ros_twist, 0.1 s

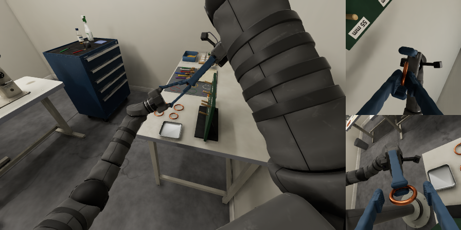R 549 -299 357, 0 72 -69, 72 -48 -50, 82. L 550 -273 346, -11 -89 44, 67 26 69, 7. Camera 98 -31 634, 69 -27 -67, -37 -93 0

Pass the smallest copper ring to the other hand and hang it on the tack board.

right_twist: {linear: {x: 0.000, y: 0.000, z: 0.000}, angular: {x: 0.00, y: 0.00, z: 0.00}}
right_gripper: {position: 0.042}
left_twist: {linear: {x: 0.000, y: 0.000, z: 0.000}, angular: {x: 0.00, y: 0.00, z: 0.00}}
left_gripper: {position: 0.000}
